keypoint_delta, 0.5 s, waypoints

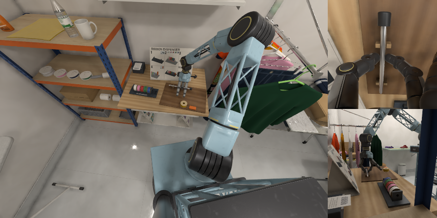R 180 807 778, 0 100 0, -25 0 -97, 10, tips 0 -18 176, 30 120 161, 0 15 179, -30 125 157. Base. Camera 847, 0 84 54, 100 0 0

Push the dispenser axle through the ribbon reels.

R469466481499499491503499510t500513494i500492507m500477490r500489509 B500500500
